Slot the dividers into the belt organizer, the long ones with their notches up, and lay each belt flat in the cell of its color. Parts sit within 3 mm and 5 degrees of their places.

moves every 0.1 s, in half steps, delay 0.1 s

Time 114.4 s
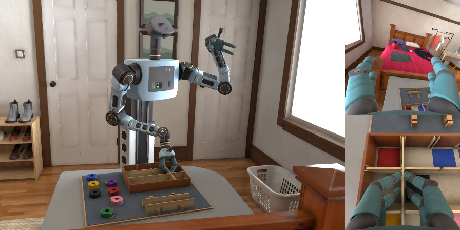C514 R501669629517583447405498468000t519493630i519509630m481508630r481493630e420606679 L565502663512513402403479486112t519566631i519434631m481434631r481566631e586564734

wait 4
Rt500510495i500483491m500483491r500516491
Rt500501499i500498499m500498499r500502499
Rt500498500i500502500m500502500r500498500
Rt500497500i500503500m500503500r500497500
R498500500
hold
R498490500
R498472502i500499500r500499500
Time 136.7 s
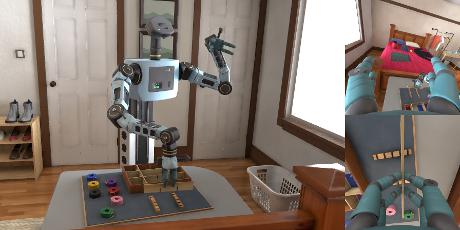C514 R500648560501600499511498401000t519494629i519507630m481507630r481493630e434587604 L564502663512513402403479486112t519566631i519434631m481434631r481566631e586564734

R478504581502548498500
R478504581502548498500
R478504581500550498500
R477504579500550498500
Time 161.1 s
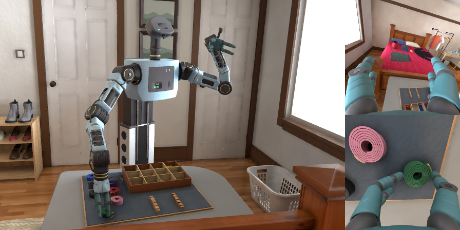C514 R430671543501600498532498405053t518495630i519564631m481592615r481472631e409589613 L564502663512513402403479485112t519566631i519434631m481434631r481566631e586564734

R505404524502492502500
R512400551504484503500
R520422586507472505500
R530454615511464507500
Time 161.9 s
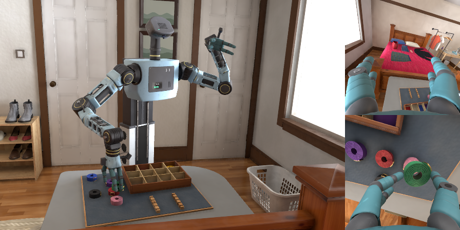C514 R437653572493600504561507421053t518495630i519564631m481592615r481472631e390583624 L564502663512513402403479486112t519566631i519434631m481434631r481566631e586564734

R537498643513454510500
R537498643513454510500
R537498643513454508500
R535500639513456508500
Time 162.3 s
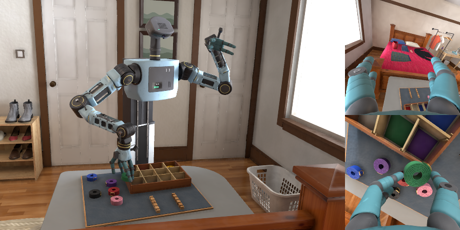C514 R443653592486599507577515438053t518495630i519564631m481592615r481472631e387581626 L564502663512513402403479485112t519566631i519434631m481434631r481566631e586564734

R528506617511464507500
R523512590509472505500
R515510555506484503500
R507506527
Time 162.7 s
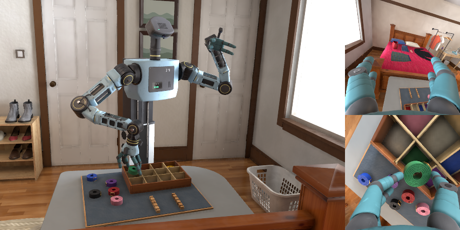C514 R448654611480598509587522456053t518495630i519564631m481592615r481472631e388583628 L564502663512513402403479485112t519566631i519434631m481434631r481566631e586564734

hold
hold
hold
R500522500
R500542498
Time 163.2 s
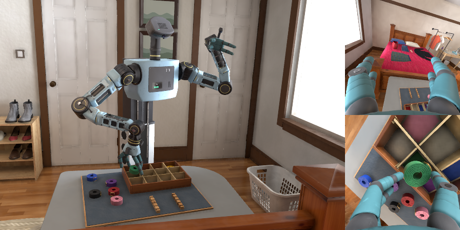C514 R448655612480597510588522457053t518495630i519564631m481592615r481472631e388584628 L564502663512513402403479485112t519566631i519434631m481434631r481566631e586564734

R500554498
R500552500
R500540502
R498530502
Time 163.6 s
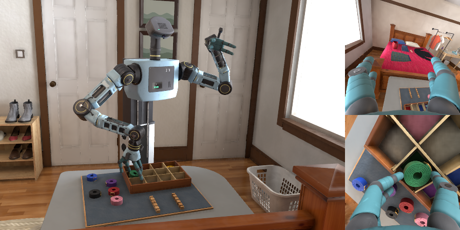C514 R448664612480597510587523457053t518495630i519564631m481592615r481472631e390587629 L565502663512513402403479485112t519566631i519434631m481434631r481566631e586564734

R498520502
R498512502
R498506502500500498500
hold
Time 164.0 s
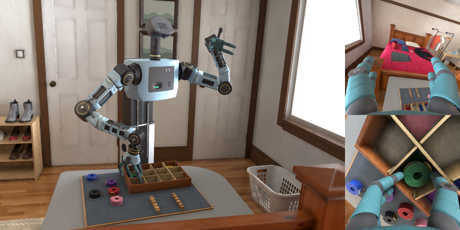C514 R448667612480597510588523457053t518495630i519564631m481592615r481472631e391588630 L564502663512513402403479485112t519566631i519434631m481434631r481566631e586564734

hold
hold
Rt500498501i500503499
Rt500497501
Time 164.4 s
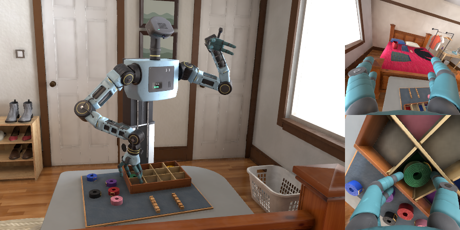C514 R448667612481598510588522457053t518495630i519564631m481592615r481472631e391588630 L564502663512513402403479486112t519566631i519434631m481434631r481566631e586564734

Rt500496502i500502500
hold
Rt500498501i500500501
Rt500499500i500501500
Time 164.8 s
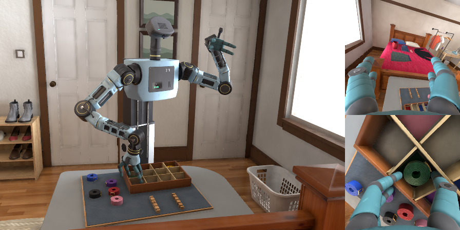C514 R448667612481598510588522457057t518492631i519565631m481592615r481472631e391588630 L565502663512513402403479485112t519566631i519434631m481434631r481566631e586564734

Rt500501499i500502499
Rt500502499i500503499
Rt500502498i500503498
R500500500t500502499
R500500500t500500501i500503498
Rt500499501i500502498
hold
Ri500502499
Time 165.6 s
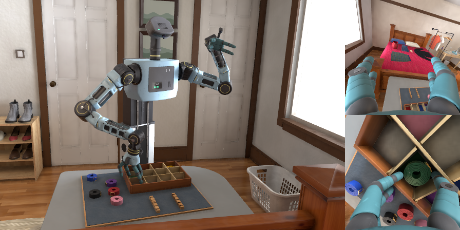C514 R448667612480598510588522457056t518494630i519566630m481592615r481472631e391588630 L564502663512513402403479486112t519566631i519434631m481434631r481566631e586564734

R500490500i500502500
R500472500t500499500i500498502
R498448502i500496503
R498428502
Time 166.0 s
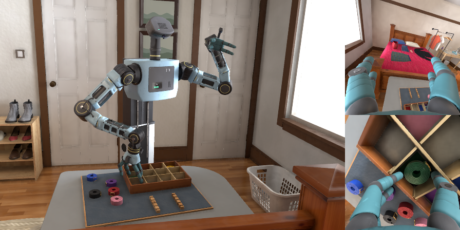C514 R448664612480598510588522457055t518493630i519565632m481592615r481472631e390587629 L565502663512513402403479486112t519566631i519434631m481434631r481566631e586564734

R489424495i500500501
R476436481498500498500i500502499
R453458461497500494500i500503498
R429480442495500491500e449436514
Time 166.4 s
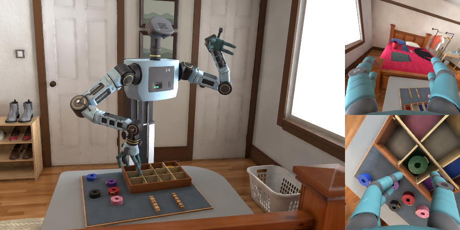C514 R445653609482598509588520457056t518493630i519565632m481592615r481472631e384579627 L565502663512513402403479486112t519566631i519434631m481434631r481566631e586564734

R413496428494500487500i500502499
R402504419492500487500
R399506415492498487500e467480556
R397506414490498487500e482514571
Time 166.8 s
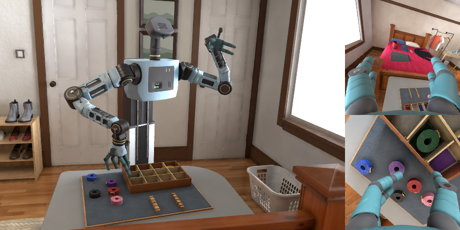C514 R430653596490599506589511457058t518493630i519567631m481592615r481472631e377571634 L564502663512513402403479486112t519566631i519434631m481434631r481566631e586564734

R397508414490500487500e494530567
R397510416492500487500e505538556
R404522423493500489500e514538533
R418542435493500491500e518534512
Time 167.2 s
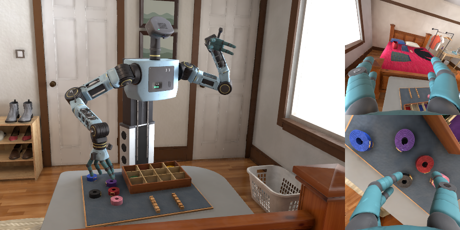C514 R413654582499600502590502457058t518493630i519567631m481592615r481472631e377576643 L564502663512513402403479486112t519566631i519434631m481434631r481566631e586564734

R438558453493500493500
R462564472
R482552488
R494532497
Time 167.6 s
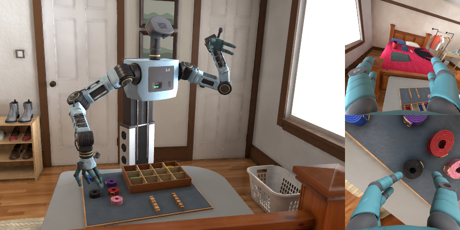C514 R405664575502600500590498457058t518493630i519567631m481592615r481472631e379580642 L564502663512513402403479486112t519566631i519434631m481434631r481566631e586564734

hold
hold
hold
hold
R500514502
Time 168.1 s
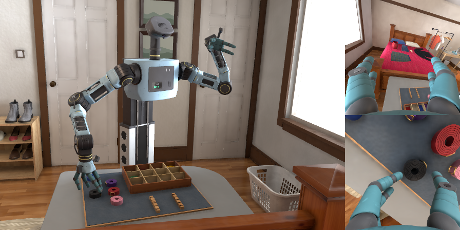C514 R405666575502600499590498457058t518493630i519567631m481592615r481472631e380581642 L564502663512513402403479485112t519566631i519434631m481434631r481566631e586564734

R500526502
R500534502
R500532502
hold
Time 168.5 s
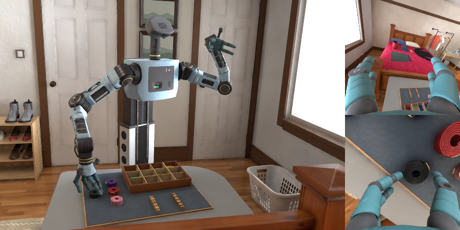C514 R405670575502600499590498457058t518493630i519567631m481592615r481472631e381582641 L564502663512513402403479485112t519566631i519434631m481434631r481566631e586564734

R498510502
hold
hold
hold
Rt500502500i500498500
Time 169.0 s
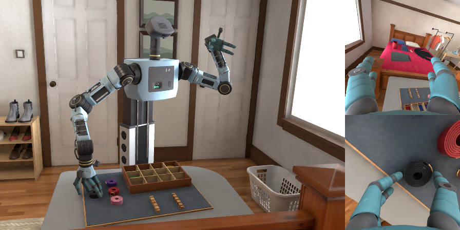C514 R405672575502600499590498457056t518494630i519566631m481592615r481472631e382583641 L564502663512513402403479485112t519566631i519434631m481434631r481566631e586564734

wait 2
Ri500498500
Rt500501499i500497500
Rt500502498
Ri500495501
Ri500493502
Ri500491503
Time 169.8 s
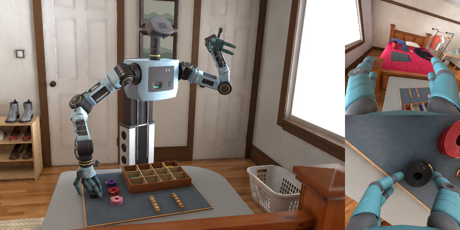C514 R405672575502600499590498457054t518495629i519565630m481592615r481472631e382583641 L564502663512513402403479485112t519566631i519434631m481434631r481566631e586564734

Ri500491503
hold
hold
R500468502
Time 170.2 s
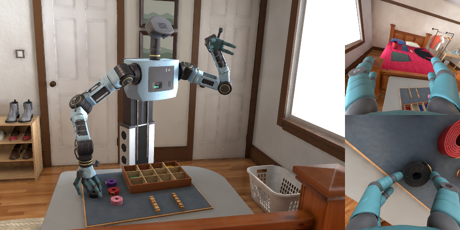C514 R405672575502600499590498457053t518493630i519563631m481592615r481472631e382583641 L564502663512513402403479485112t519566631i519434631m481434631r481566631e586564734

R502436504
R518406512
R540400527502500502500
R570422546505500505500
